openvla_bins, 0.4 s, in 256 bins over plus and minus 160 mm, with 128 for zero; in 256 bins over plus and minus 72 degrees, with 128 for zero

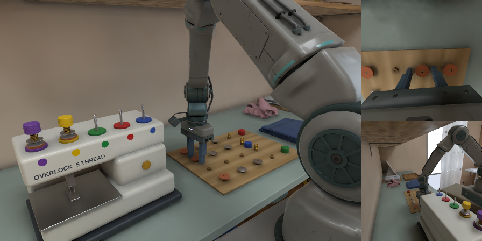R 52 122 821, 1 94 33, -62 -26 74, 47. Base. Camera 418, -2 -94 -34

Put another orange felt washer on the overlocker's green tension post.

127 128 128 129 128 128 55 128 128 128
